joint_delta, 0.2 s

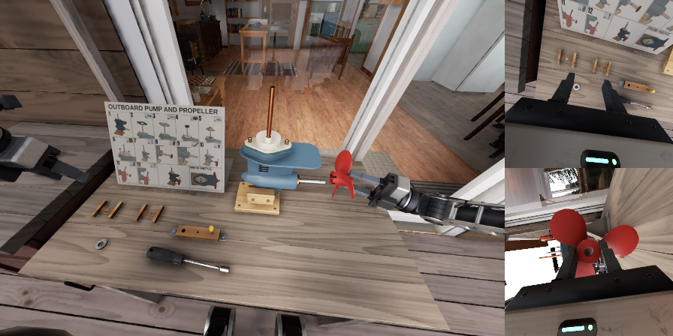R joints 76 61 -125 76 37 65 -59, 481 -259 124, 42 91 0, 7 -4 -100, 42. L joints 123 106 -108 124 -96 88 19, 338 440 233, 34 0 -94, 0 -100 0, 52. Torso joints 374. Base. Head 5 45. Camera 121 7 510, 71 6 -71, 9 -100 0

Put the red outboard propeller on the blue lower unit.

R491481490479485533543490 L500501500500500500500500 B500500500
